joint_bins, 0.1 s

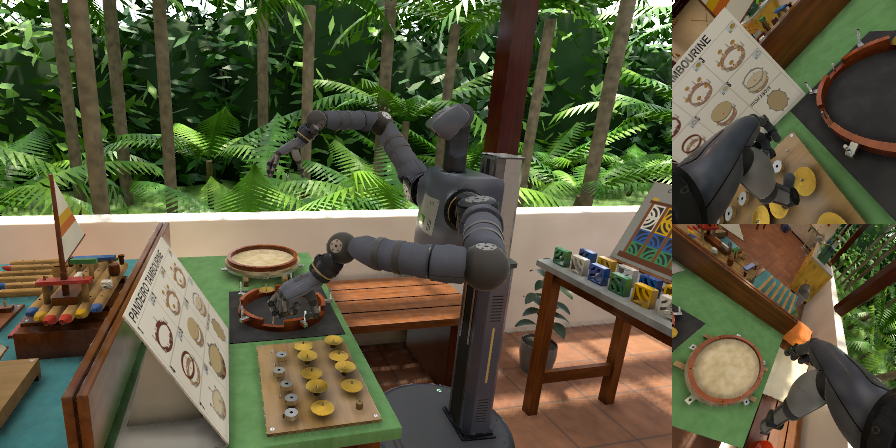R joints -20 133 33 99 110 -57 35, 549 -307 328, 0 0 -100, 100 0 0, 96, tips 15 -12 123, 21 106 124, 4 106 125, -13 107 122, -28 104 102. L joints 79 69 -83 107 63 -55 37, 569 323 74, 3 0 -100, -99 14 -3, 32, tips 15 -14 108, 16 -79 109, 6 -43 74, -10 -41 66, -21 -39 60. Torso joints 610. Base. Camera 652 1300 581, -17 -95 -26, -99 17 4

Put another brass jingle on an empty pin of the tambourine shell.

128 128 128 128 128 128 128 255 128 128 128 128 128 128 128 128 128 128 128 128 128 128 128 126 137 130 126 131 131 124 86 128 128 128 128 128 128 128 128 128 128 128 128 128 128 128 128 128 128 128
